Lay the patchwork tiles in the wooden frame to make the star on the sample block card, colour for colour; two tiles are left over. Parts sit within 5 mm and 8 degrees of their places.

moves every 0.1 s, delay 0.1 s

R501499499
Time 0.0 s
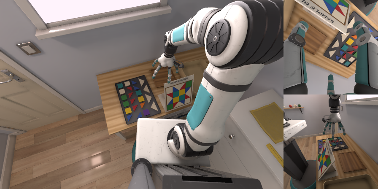C562 R539656378500600500400500504158t500410647i585472647m553573647r447573647l415472647e545532297

Ri502499499l498499499
Ri510497495l490497495
Ri519494489l481494489
Ri518494489l482494489
Ri516495489l484495489
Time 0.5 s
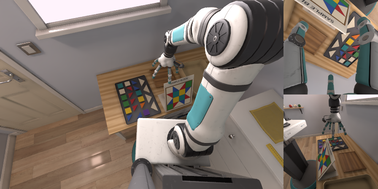C562 R539655378500600500400500504158t500410647i597468641m553573647r447573647l403468641e545532297

Ri512496490l488496490
hold
Ri505499496l495499496
Ri502500499l498500499
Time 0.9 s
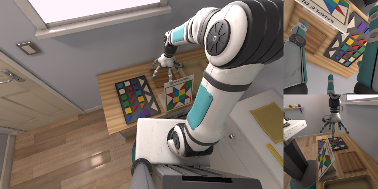C562 R539655378500600500400500504158t500410647i610464631m553573647r447573647l390464631e545532297

B499495505
B498482516
B496468529
B495460535
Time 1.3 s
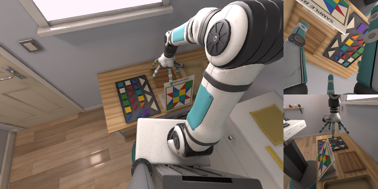C562 R540655378501600500400501504158t500410647i613464629m553573647r447573647l387464629e547532296

Ri500499500l500499500 B496463532
B498476521
B501489511
B506487513
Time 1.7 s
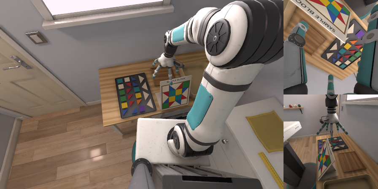C562 R538655379500600500400500505158t500410647i613463629m553573647r447573647l387463629e542532297

B511476522
B514469528
B512473523
B506485512
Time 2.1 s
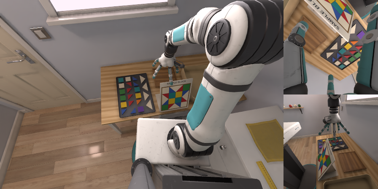C562 R539655378500600500400500504158t500410647i613463629m553573647r447573647l387463629e544532296

hold
hold
hold
hold
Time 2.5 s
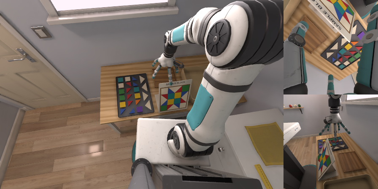C562 R539655378500600500400500504158t500410647i613463629m553573647r447573647l387463629e545532296

hold
hold
hold
hold
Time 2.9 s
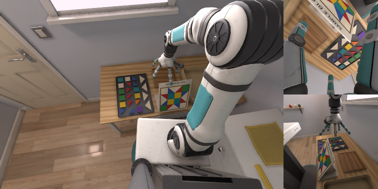C562 R539656378500600500400500504158t500410647i613463629m553573647r447573647l387463629e545532297

R496502498t500503500m498498500r502498500
R491507497500499500500t500507500m496495500r504495500
R480515495500497500500t500510500m494492500r506492500
R470521493500496500500t500511500m494491500r506491500
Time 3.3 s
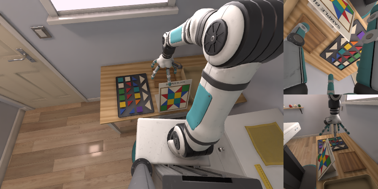C562 R536658378500600500400500503155t500415647i613463629m550569647r450569647l387463629e544532297

R461527490500496500500t500509500m494491500r506491500
R457530489501495501500t500507500m494491500r506491500
R455532489501495501500t500505500m494491500r506491500
R454532490500495501500t500505500m494491500r506491500
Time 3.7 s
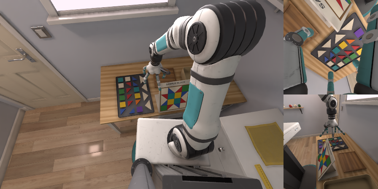C562 R518670374500600500400500497129t500426647i613463629m542558647r458558647l387463629e538535303

R454532490500495501500t500506500m493491500r507491500
R456531490500495501500t500507500m493491500r507491500
R460528490500495501500t500508500m493491500r507491500
R465524492501496501500t500508500m493491500r507491500
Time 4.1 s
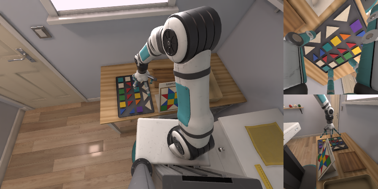C562 R499684370501600499401500489107t500434647i613463629m535548647r465548647l387463629e527542311

R476516494t500508500m493491500r507491500
R486509496500499501500t500508500m493490500r507490500
R495503497500499500500t500508500m493490500r507490500
Rt500509500m497495500r503495500
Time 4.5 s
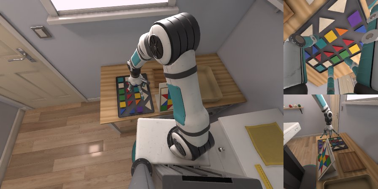C562 R489691368500600500401500486083t500443647i613463629m527537647r473537647l387463629e520547314

R501499499t500510500m497495500r503495500
Rt500511500m498497500r502497500
Rt500512500
Rt500504499m497496499r503496499
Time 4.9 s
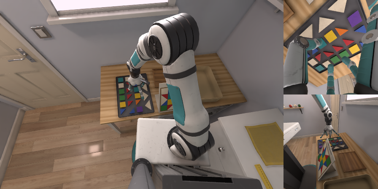C562 R489691368501600500401501486066t500455647i613463629m523532647r477532647l387463629e519547314

R502498498t500510497i498501502m493491497r507491497l502501502
Rt500502500i500501500m499500500r501500500l500501500
hold
Rt500499501i501500499m503504501r497504501l499500499
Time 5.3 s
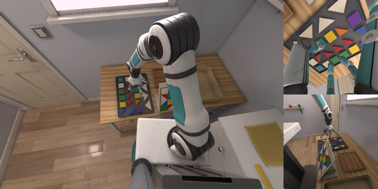C562 R489691368501600500401501486053t500463646i611464631m519527646r481527646l389464631e519547314

hold
Rm501501500r499501500
R501500499
R501506499e500507500
R501513499e500515500
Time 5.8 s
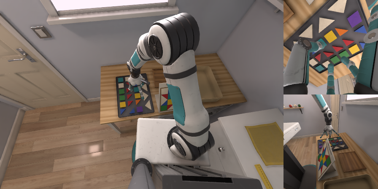C562 R489691368501600500401501486059t500463646i613464629m522530647r478530647l387464629e519547314

R501520499e500521501
R501525499e499524503
R501525499e499524503
R501521499e500522501
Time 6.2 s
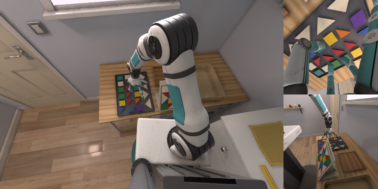C562 R489692368501600500401501486059t500463646i613464629m522530647r478530647l387464629e519546315

R501520499e500521500
R501520499e500521500
R501520499e500521500
R501519499e500521500
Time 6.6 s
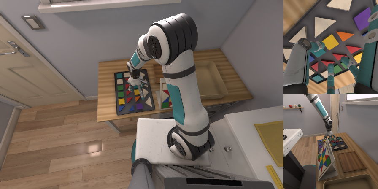C562 R489692368500600500401501486059t500463646i613464629m522530647r478530647l387464629e519547315

R501519499e500521500
R501518499e500521500
R501515499e501519498
R501508499e502512497
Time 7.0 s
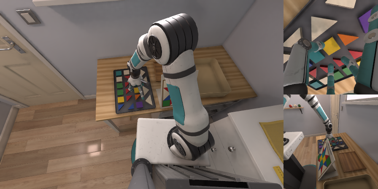C562 R489692368501600500401501486059t500463646i613464629m522530647r478530647l387464629e519548315

hold
hold
hold
hold
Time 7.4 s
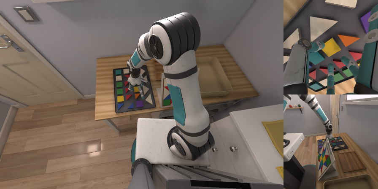C562 R489690368500600500401500486059t500463646i613464629m522530647r478530647l387464629e519547314

R500500499
R501504499500500501500
R502509498
R502512498
R501512499
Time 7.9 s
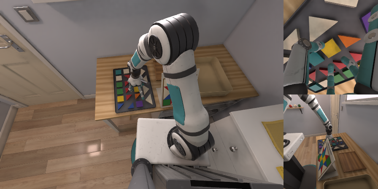C562 R489693368500600500401500486059t500463646i613464629m522530647r478530647l387464629e519548315

R501510499
R501508499
R501506499
R500503499t500501500m499499500r501499500
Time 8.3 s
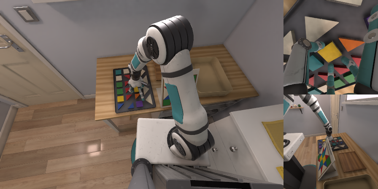C562 R490697368500600500401500486059t500463646i613464629m522530647r478530647l387464629e518550318

R501502499t500504500m497496500r503496500
R501501499
Rt500504500m497496500r503496500
Rt500501500m500499500r500499500
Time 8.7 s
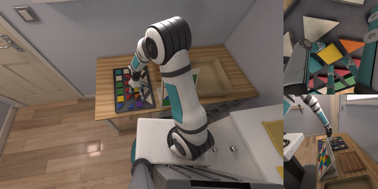C562 R490699368500600500401500486054t500465646i613464629m520528647r480528647l387464629e517551318

Ri498500502m500499499r500499499l502500502
Ri497501503l503501503
Rt500502499i496501503l504501503
R501496499i498501502l502501502
R501493499
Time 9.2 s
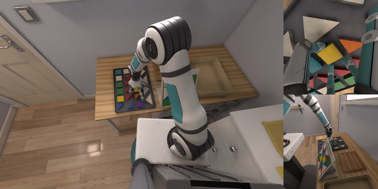C562 R489699368500600500401500486053t500465647i610464632m520528646r480528646l390464632e517551318

R501489499i498501501l502501501
R501487500i499500500l501500500
R504487504
R509490510i500500501l500500501
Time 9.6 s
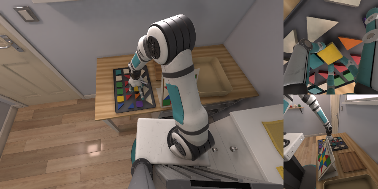C562 R490694368500600500401500486053t500465646i608465633m520528646r480528646l393465633e518549316

R519492521
R528493531500501500500
R537493539500502500500
R542494541500502500500
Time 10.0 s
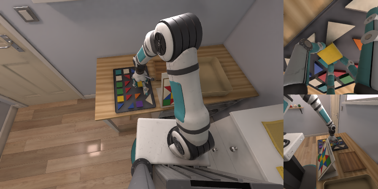C562 R499691379500600500401499486053t500465646i608465634m520528646r480528646l392465634e523549319

R546496541i501500499r500498500l499500499
R548497540501502499500
R550498539
R550498538500502500500i499500500l501500500
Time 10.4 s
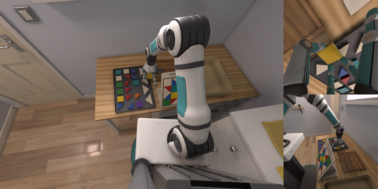C562 R518690397500600500401500489053t500465646i608465634m520528646r480528647l392465634e532553326

R551499537500502500500
R552501536
R552502535501501499500
R551503533501502500500
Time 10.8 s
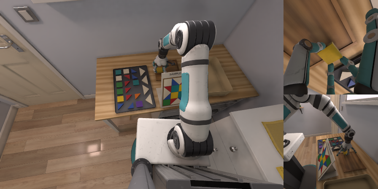C562 R540691413500600499400499491053t500465646i606465634m520528646r480528647l394465634e543561334

R547503529501502500500
R541504525
R529505517
R517506510
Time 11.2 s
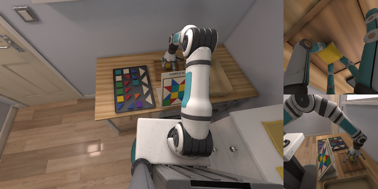C562 R557692424499600499400499493053t500465646i607465634m520528646r480528647l393465634e552571340

R507503504
hold
R500499499500501500500
hold
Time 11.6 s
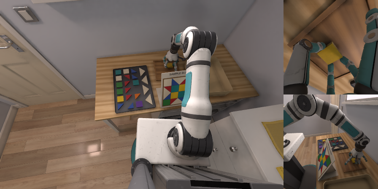C562 R562694427500600500400500493053t500465646i607465634m520528646r480528647l393465634e554574342

hold
R500501498
R500502498
R500504499
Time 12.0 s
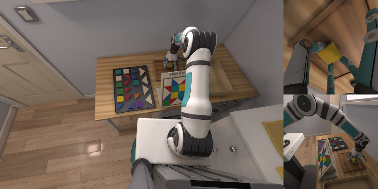C562 R562695426500600500400500494053t500465646i607465634m520528646r480528647l393465634e554575342

R501506499
R501506499
R501504499
R500502499
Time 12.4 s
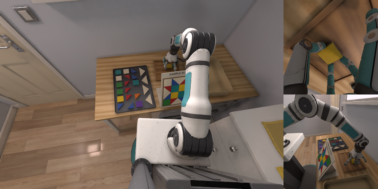C562 R562697426500600500400500494053t500465646i607465634m520528646r480528647l393465634e554576343

R500501499r500499500
Rt500501500m500499500
R501500499t500499500m500501500r500501500
Rm501501500
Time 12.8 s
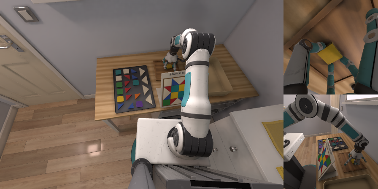C562 R562698426500600500400500494053t500465647i607465634m520528646r480528647l393465634e554577343

Rt500499500m501501500r499501500
Rt500498500m501501500r499501500
Rm501501500r498501500
Ri502499499m501501500r498502500l498499499
R500496499i504499497m501501500l496499497
R500493499501499500500i505499496m501501500l495499496
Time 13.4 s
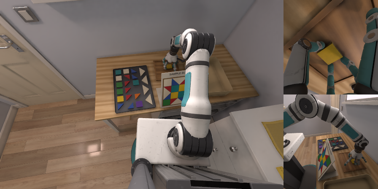C562 R562698426500600500400500494058t500462647i608465633m521530646r478530647l392465633e554577343

R500489499i504499497l496499497
R500488498500500500500
R495488498
R488489497
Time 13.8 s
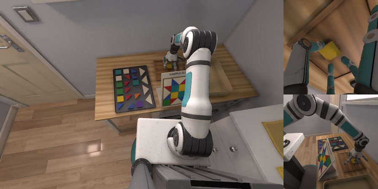C562 R561694426500600500400500493060t500462647i613464629m522530646r477531647l387464629e554574342

R474491496
R461492494500499500500
R450494492
R444494492500499500500
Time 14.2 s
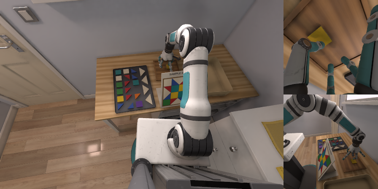C562 R548691425500600500400500493060t500462647i613464629m522530646r477531647l387464629e549571340

R442495491500498500500
R442496491
R441497491r501499500
R441497491500499501500
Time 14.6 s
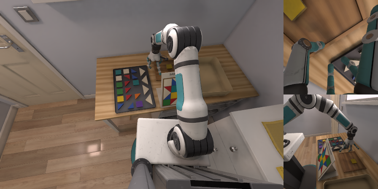C562 R523689421500600500400500491060t500462647i613464630m522530646r477531647l387464629e537568338

R442498490500498501500
R442499491
R441500491500499500500
R441501491500498500500
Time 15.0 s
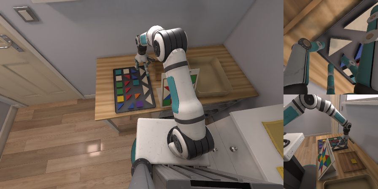C562 R497689418500600500401500489059t500462647i613464630m522530646r478530647l387464629e525569337

R442501491
R442502491500499501500
R442502491500499501500
R443503491
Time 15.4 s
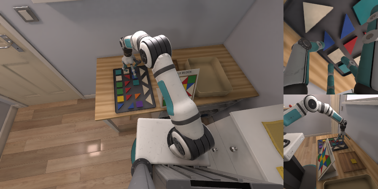C562 R472690415501600500401501487059t500462647i613464630m522530646r478530647l387464629e513575335

R448505492500499501500
R456506493500498501500
R470506495
R483506496
